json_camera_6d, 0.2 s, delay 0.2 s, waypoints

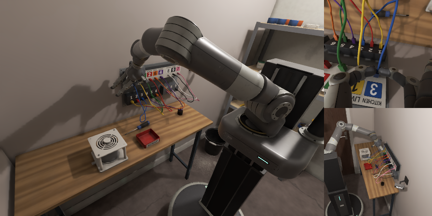R -187 -144 996, -29 51 81, -75 40 -52, 5, tips 0 -17 159, 30 126 156, 0 11 159, -30 125 157. Base. Camera 1562, 7 -83 -55
{"arm": {"position": [-0.187, -0.144, 0.996], "rotation": [0.590, 0.763, -0.264, -0.752, 0.401, -0.523], "gripper": 0.005, "thumb": [0.000, -0.017, 0.159], "index": [0.030, 0.126, 0.156], "middle": [0.000, 0.011, 0.159], "ring": [-0.030, 0.125, 0.157]}, "base": [0.000, 0.000, 0.000]}

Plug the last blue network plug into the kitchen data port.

{"arm": {"position": [-0.197, -0.145, 1.007], "rotation": [0.595, 0.758, -0.269, -0.749, 0.401, -0.528], "gripper": 0.000, "thumb": [0.000, -0.012, 0.156], "index": [0.030, 0.126, 0.156], "middle": [0.000, 0.007, 0.157], "ring": [-0.030, 0.127, 0.156]}, "base": [0.000, 0.000, 0.000]}
